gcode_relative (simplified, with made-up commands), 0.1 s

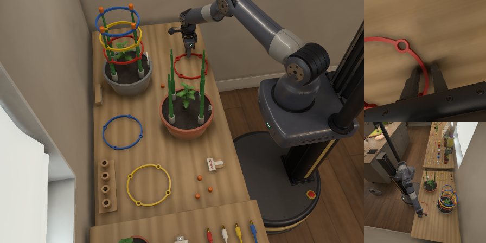R 365 -535 13, 1 -1 -100, 1 -100 1, 26. Base. Camera 598 684 1213, -9 -55 -83, -98 17 -1

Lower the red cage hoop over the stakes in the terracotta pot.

G91 G1 X0.0 Y0.0 Z0.0 A0.0 B0.0 C0.0 S0.0
